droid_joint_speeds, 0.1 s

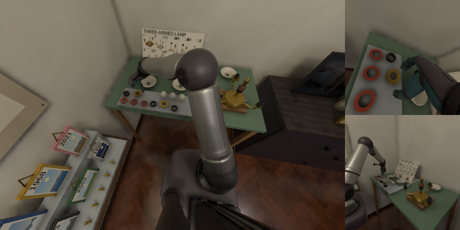R joints -36 42 8 78 20 29 -39, 499 464 857, 0 -1 -100, 42 91 -1, 66, tips 15 6 124, 24 87 125, 6 87 125, -10 40 66, -22 39 59. Torso joints 558. Base. Camera 8 166 1426, 49 7 -87, 14 -99 0

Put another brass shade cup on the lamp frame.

[-0.02, 0.02, 0.00, -0.03, -0.02, 0.00, 0.03, 0.31, 0.000, 0.000, 0.000, 0.000, 0.000, 0.000, 0.000, 0.000, 0.000, 0.000, 0.000, 0.000, 0.000, 0.000, 0.000, 0.000, 0.000, 0.000, 0.00]
